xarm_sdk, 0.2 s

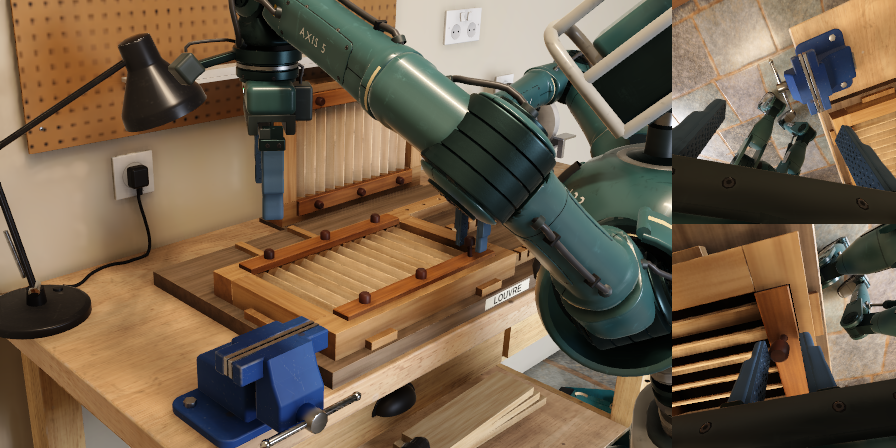R 295 -211 110, 0 0 -100, -91 42 0, 31. L 420 318 347, 0 0 -100, 50 -87 0, 110. Base. Camera 61 1058 621, 33 -87 -36, -93 -36 2
right.set_servo_cartesian([295.5, -211.0, 109.9, 179.9, -0.1, -114.7])
right.set_gripper_position(239)
left.set_servo_cartesian([420.2, 317.6, 346.9, -179.9, -0.2, 29.9])
left.set_gripper_position(850)
base.move(0.0, 0.0, 0.0)

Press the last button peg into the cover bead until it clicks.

right.set_servo_cartesian([295.1, -210.5, 115.4, 179.8, -0.2, -114.7])
left.set_servo_cartesian([420.2, 317.6, 346.8, -179.9, -0.2, 29.9])
